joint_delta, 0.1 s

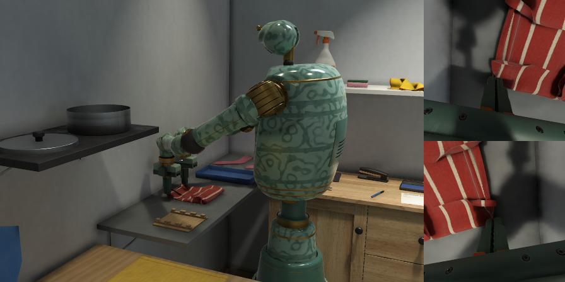R joints 58 6 -66 52 81 -99 -19, 535 -86 30, 0 -2 -100, 100 0 0, 2. L joints 60 5 -70 51 83 -96 -18, 534 67 31, 1 0 -100, -100 1 -1, 2. Torso joints 419. Base. Camera -454 1641 652, 43 -88 -21, -90 -44 0

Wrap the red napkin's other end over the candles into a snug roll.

R495536501593524449570498 L498536500591520453568498
